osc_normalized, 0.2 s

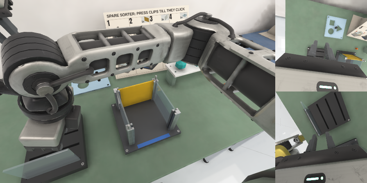R 281 126 162, 5 29 -96, 99 -15 0, 30. L 520 222 297, 34 1 -94, 5 -100 1, 25. Base. Head -14 48. Camera 116 -19 459, 65 -16 -74, -24 -97 0

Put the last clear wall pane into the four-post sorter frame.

[-0.060, 0.212, -0.040, -0.008, -0.004, 0.196, 0.46, 0.000, 0.000, 0.000, 0.000, 0.000, 0.000, 0.54, 0.000, 0.000, 0.000, 0.000, 0.000]
